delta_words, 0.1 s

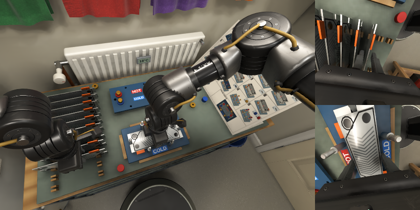R 52 590 179, -1 100 0, 32 0 -95, 75. L -196 552 89, 0 100 0, 32 0 -95, 22. Base. Camera 638, 10 87 48, 99 -12 0

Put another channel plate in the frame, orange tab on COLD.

R near 1 open 13 L right 0 close 22 B500500500
